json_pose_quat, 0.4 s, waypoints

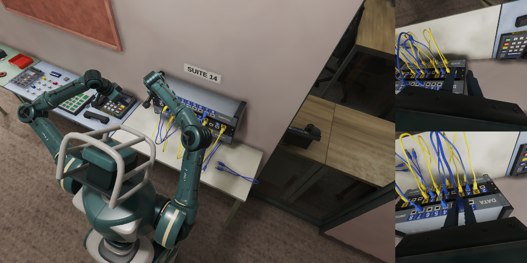R 498 87 1127, 38 1 -92, -4 100 0, 14. L 415 274 1110, 40 -18 -90, 40 92 -1, 26. Base. Camera -128 -345 1929, 54 23 -81, 44 -90 4
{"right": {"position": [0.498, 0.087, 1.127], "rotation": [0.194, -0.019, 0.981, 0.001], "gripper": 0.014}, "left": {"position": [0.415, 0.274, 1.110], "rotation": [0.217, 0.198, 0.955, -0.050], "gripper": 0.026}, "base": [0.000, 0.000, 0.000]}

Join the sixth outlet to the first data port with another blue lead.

{"right": {"position": [0.539, 0.118, 1.068], "rotation": [0.189, 0.002, 0.982, -0.003], "gripper": 0.000}, "left": {"position": [0.414, 0.287, 1.109], "rotation": [0.216, 0.197, 0.955, -0.047]}}
